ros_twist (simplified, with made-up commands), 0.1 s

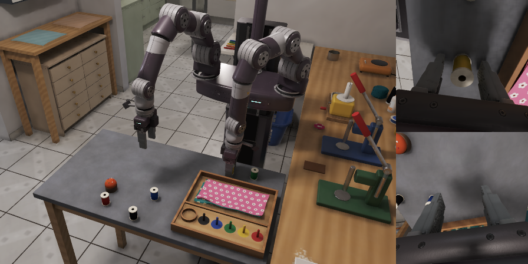R 470 -274 1024, -1 1 -100, -100 0 1, 60. L 333 33 872, 0 0 -100, 100 1 0, 54. Base. Camera 1382 260 1783, -78 -28 -57, -36 93 3

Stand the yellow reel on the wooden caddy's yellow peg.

right_twist: {linear: {x: 0.000, y: 0.000, z: 0.000}, angular: {x: 0.00, y: 0.00, z: 0.00}}
right_gripper: {position: 0.060}
left_twist: {linear: {x: 0.000, y: 0.000, z: 0.000}, angular: {x: 0.00, y: 0.00, z: 0.00}}
left_gripper: {position: 0.054}
cmd_vel: {linear: {x: 0.000, y: 0.000}, angular: {z: 0.00}}
